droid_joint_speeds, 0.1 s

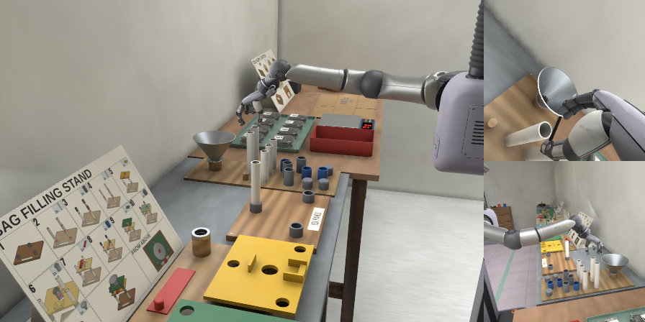R joints 80 45 111 64 -116 -65 22, 667 -284 183, -1 0 -100, 100 -8 -1, 45, tips 13 10 105, 20 68 106, 5 68 106, -9 34 55. Torso joints 764. Base. Camera 262 1096 617, 28 -89 -37, -95 -30 -1

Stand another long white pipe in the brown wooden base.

[-0.04, -0.02, 0.08, -0.01, -0.04, -0.02, -0.02, 0.44, 0.000, 0.000, 0.000, 0.000, 0.000, 0.000, 0.000, 0.000, 0.000, 0.000, 0.000, 0.000, 0.002, 0.000, 0.000, 0.00]
